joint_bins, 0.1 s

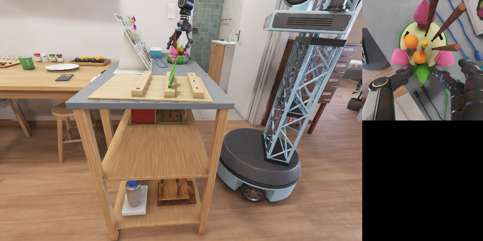R joints 8 43 -2 108 19 31 -20, 690 -59 943, 1 15 -99, 100 -10 -1, 42, tips 0 -35 176, 30 95 176, 0 31 178, -30 95 176. Torso joints 625. Base. Camera 262 1193 1072, 27 -83 -48, -94 -33 5

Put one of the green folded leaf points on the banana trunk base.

128 128 128 128 128 128 128 73 128 119 130 128 128 128 128 143 132 128 128 128 128 128 128 128
